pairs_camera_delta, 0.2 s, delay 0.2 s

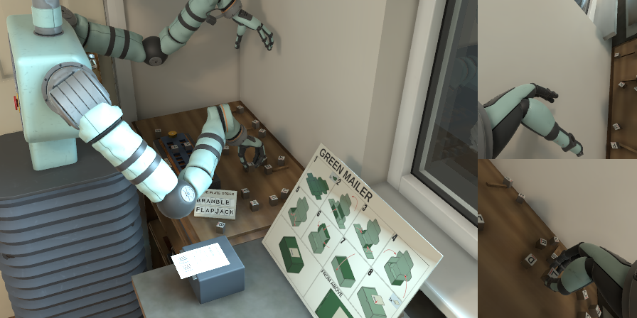R 35 15 1565, 0 84 54, 91 -23 35, 14, tips 13 25 104, 20 52 105, 5 51 105. L 43 -336 1608, 12 72 69, -97 -5 22, 81, tips 12 10 103, 20 -89 104, 5 -89 105. Base. Camera 933, 0 -84 -55

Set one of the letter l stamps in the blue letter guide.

R: position x=-63 y=-21 z=+4 rotation rx=-0.2 ry=-28.1 rz=-18.1 grip=-14 thumb thumb_x=+2 thumb_y=+16 thumb_z=-5 index index_x=-1 index_y=-6 index_z=-3 middle middle_x=+0 middle_y=-8 middle_z=-4 | L: position x=+0 y=+0 z=+0 thumb thumb_x=+0 thumb_y=+0 thumb_z=+0 index index_x=+0 index_y=+0 index_z=+0 middle middle_x=+0 middle_y=-1 middle_z=+0 | base forward=+0 left=+0 turn_left=+0.0
